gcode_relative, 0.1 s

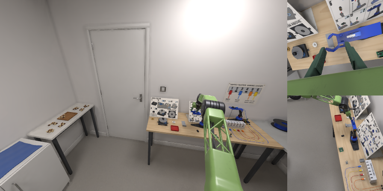R 1232 -217 242, 36 9 -93, -1 -100 -10, 56. Base. Camera 30 211 970, 89 16 -42, 18 -98 0

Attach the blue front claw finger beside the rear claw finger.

G91 G1 X2.0 Y-0.9 Z-3.1 A-1.4 B0.8 C0.2 S46.8
